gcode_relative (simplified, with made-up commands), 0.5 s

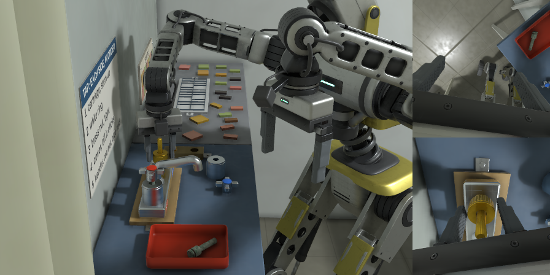R 425 -249 72, 0 -1 -100, -94 35 0, 49. L 477 292 316, 0 0 -100, 0 -100 0, 110. Base. Camera 1023 858 728, -50 -75 -43, -83 56 0

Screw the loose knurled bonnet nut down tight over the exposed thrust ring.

T1 G91 G1 X0.5 Y0.4 Z0.1 A0.2 B0.4 C59.4 S49.3
